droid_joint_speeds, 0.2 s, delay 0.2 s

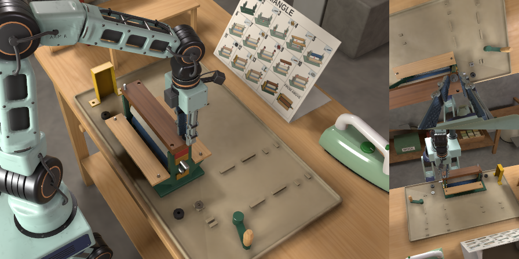R joints -36 7 -45 115 6 61 -11, 413 -39 217, 0 0 -100, -1 -100 0, 29. Torso joints 369. Base. Camera -9 -695 1112, 37 55 -75, 83 -56 0

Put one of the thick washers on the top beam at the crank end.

[-0.01, -0.08, 0.00, -0.06, -0.07, 0.11, 0.05, 0.73, 0.000, 0.000, 0.000, 0.00]
